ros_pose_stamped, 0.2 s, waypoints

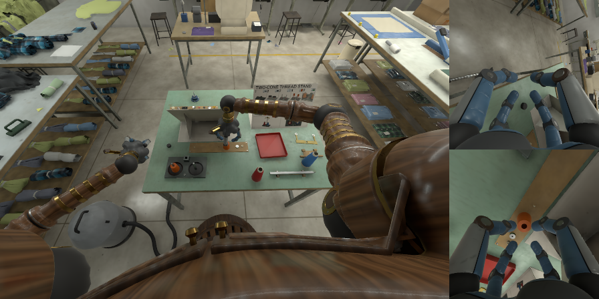R 638 -140 98, 0 0 -100, 93 -37 0, 52, tips 0 -36 178, 35 0 178, 0 35 178, -35 0 178. L 660 381 138, 76 19 -62, 52 40 76, 44, tips 0 32 179, 32 0 178, 0 -32 179, -32 0 179. Base. Head -11 58. Camera 103 -12 870, 51 -10 -85, -20 -98 0
right_pose: {position: {x: 0.6379, y: -0.1397, z: 0.0976}, orientation: {x: -0.829, y: -0.559, z: 0.000, w: 0.001}}
right_gripper: {position: 0.0516}
right_thumb: {thumb_x: 0.0000, thumb_y: -0.0360, thumb_z: 0.1780}
right_index: {index_x: 0.0349, index_y: 0.0002, index_z: 0.1778}
right_middle: {middle_x: 0.0000, middle_y: 0.0352, middle_z: 0.1777}
right_ring: {ring_x: -0.0352, ring_y: -0.0003, ring_z: 0.1780}
left_pose: {position: {x: 0.6604, y: 0.3814, z: 0.1378}, orientation: {x: 0.457, y: 0.775, z: 0.305, w: 0.313}}
left_gripper: {position: 0.0441}
left_thumb: {thumb_x: 0.0000, thumb_y: 0.0319, thumb_z: 0.1787}
left_index: {index_x: 0.0320, index_y: -0.0004, index_z: 0.1784}
left_middle: {middle_x: -0.0002, middle_y: -0.0318, middle_z: 0.1785}
left_ring: {ring_x: -0.0319, ring_y: 0.0003, ring_z: 0.1786}
base: {forward: 0.0000, left: 0.0000, turn_left: 0.000}
head: {pan: -0.200, tilt: 1.020}

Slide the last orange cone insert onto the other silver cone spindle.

right_pose: {position: {x: 0.6355, y: -0.1362, z: 0.0699}, orientation: {x: -0.829, y: -0.560, z: -0.001, w: 0.000}}
right_gripper: {position: 0.0447}
right_thumb: {thumb_x: 0.0000, thumb_y: -0.0320, thumb_z: 0.1770}
right_index: {index_x: 0.0279, index_y: 0.0002, index_z: 0.1759}
right_middle: {middle_x: 0.0000, middle_y: 0.0282, middle_z: 0.1757}
right_ring: {ring_x: -0.0282, ring_y: -0.0003, ring_z: 0.1760}
left_pose: {position: {x: 0.6605, y: 0.3815, z: 0.1377}, orientation: {x: 0.457, y: 0.775, z: 0.305, w: 0.312}}
left_gripper: {position: 0.0444}
left_thumb: {thumb_x: 0.0000, thumb_y: 0.0317, thumb_z: 0.1787}
left_index: {index_x: 0.0321, index_y: -0.0004, index_z: 0.1784}
left_middle: {middle_x: -0.0002, middle_y: -0.0318, middle_z: 0.1786}
base: {forward: -0.0001, left: 0.0000, turn_left: 0.000}
head: {pan: -0.201, tilt: 1.020}
